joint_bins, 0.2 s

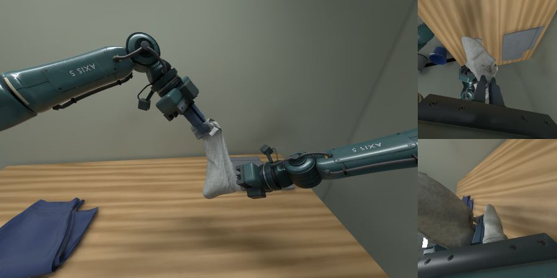R joints -52 134 36 122 -3 0 -23, 462 -80 1017, 40 73 -55, 31 -67 -67, 4. L joints 109 23 -84 77 -57 75 123, 501 -24 1187, 1 -59 -80, 91 -33 26, 8. Torso joints 394. Base. Head -5 28. Camera 120 -7 1350, 88 -7 -46, -8 -100 0

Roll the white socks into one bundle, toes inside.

128 127 128 129 100 126 101 0 125 129 128 131 129 125 129 12 128 128 128 128 128 128
